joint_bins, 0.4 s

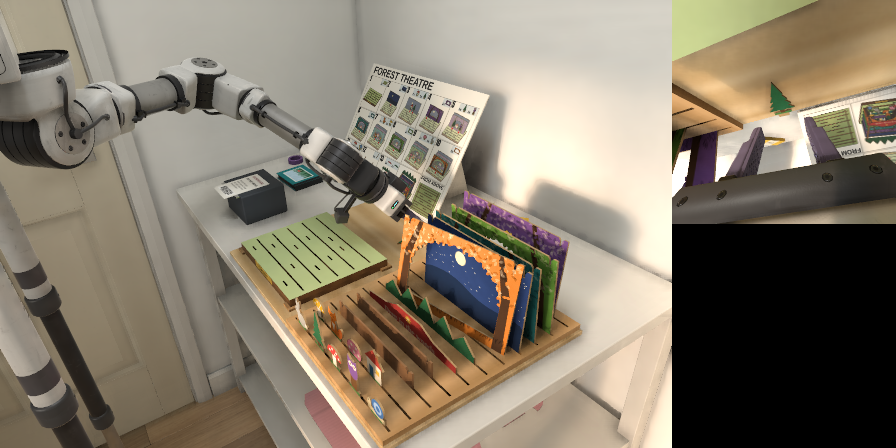R joints -39 87 109 110 -37 -62 96, 821 -132 58, 66 -7 -75, 10 99 0, 53. Torso joints 682. Base. Camera 270 -867 591, 39 77 -50, 86 -50 -9

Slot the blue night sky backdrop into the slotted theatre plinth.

128 128 128 128 128 128 128 108 128 128 128 128
